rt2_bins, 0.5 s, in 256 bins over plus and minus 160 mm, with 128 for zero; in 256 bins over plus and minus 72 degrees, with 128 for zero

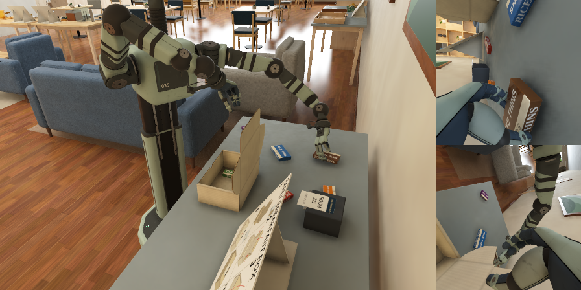R 443 93 319, 33 24 -91, -58 82 0, 43, tips 13 11 105, 20 67 105, 5 67 106, -8 34 55. L 566 495 24, 50 19 -85, -38 93 -2, 50, tips 13 -8 104, 20 -71 105, 5 -71 105, -9 -35 49. Base. Camera 1265 -462 761, -74 43 -52, 53 85 -4

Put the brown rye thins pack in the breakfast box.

0 128 128 128 128 128 128 119 128 128 128 128 128 128 128 128 128 128 128 128 93 114 166 99 121 113 142 128 128 128 128 128 128 128 128 128 128 127 127 128 128 128
